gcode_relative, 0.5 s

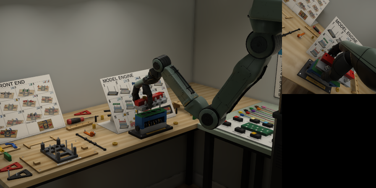R 678 118 986, 3 -9 -100, 100 2 3, 73, tips 20 10 149, 31 102 150, 8 102 150, -13 49 80. Base. Camera -872 1420 1648, 74 -61 -29, -64 -77 0

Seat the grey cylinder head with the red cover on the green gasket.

G91 G1 X-2.9 Y11.2 Z57.7 A0.0 B0.0 C0.0 S72.8
